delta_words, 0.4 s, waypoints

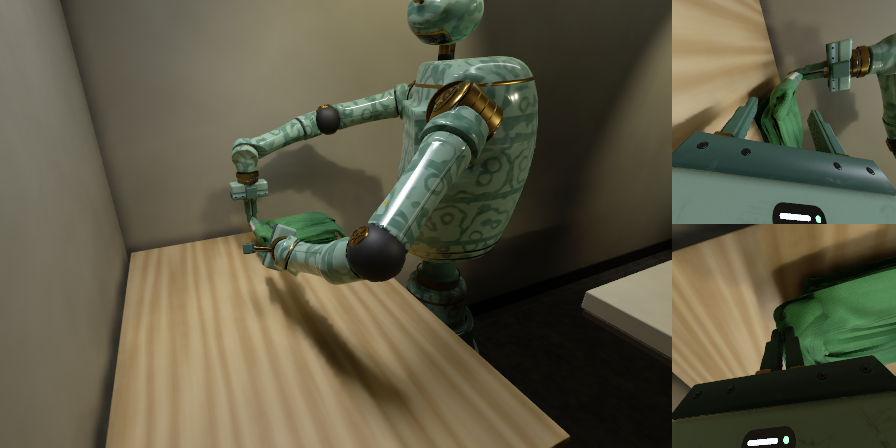R -272 452 1075, 1 100 -5, 91 1 42, 6. L -184 444 893, -43 25 87, 31 -86 41, 71. Base. Camera 560, 0 40 92, 100 0 0

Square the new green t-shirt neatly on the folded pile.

R right 0 tipaway 0 close 2 L left 12 down 4 away 23 tipnear 4 cw 4 tipleft 14 B500500500
